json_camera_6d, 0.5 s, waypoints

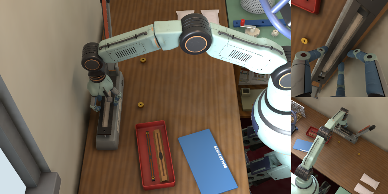R -158 23 1568, 8 63 77, -100 3 8, 50, tips 0 -42 147, 21 19 144, -21 19 144. Base. Camera 1317, -8 -63 -77
{"arm": {"position": [-0.158, 0.023, 1.568], "rotation": [-0.030, 0.777, -0.629, -0.997, 0.026, 0.079], "gripper": 0.050, "thumb": [0.000, -0.042, 0.147], "index": [0.021, 0.019, 0.144], "middle": [-0.021, 0.019, 0.144]}, "base": [0.000, 0.000, 0.000]}

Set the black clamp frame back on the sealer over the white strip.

{"arm": {"position": [-0.159, 0.024, 1.570], "rotation": [-0.039, 0.777, -0.629, -0.996, 0.017, 0.082], "gripper": 0.035, "thumb": [0.000, -0.021, 0.141], "index": [0.014, 0.008, 0.140], "middle": [-0.014, 0.008, 0.140]}, "base": [0.000, 0.000, 0.000]}
